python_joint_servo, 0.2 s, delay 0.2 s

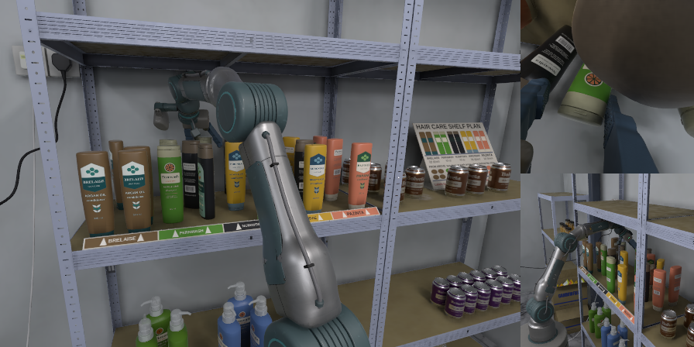R joints -15 23 62 -19 57 30, 743 122 1205, 65 -11 -75, 16 99 -1, 82. Torso joints 43. Base. Camera -296 193 1333, 93 -29 -22, -29 -96 1
arm.servo_j([-0.266, 0.408, 1.089, -0.338, 0.999, 0.518])
arm.gripper.move(0.082)
torso.move(0.043)
base.move(0.000, 0.000, 0.000)

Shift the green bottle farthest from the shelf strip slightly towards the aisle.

arm.servo_j([-0.266, 0.411, 1.083, -0.337, 1.005, 0.516])
arm.gripper.move(0.042)
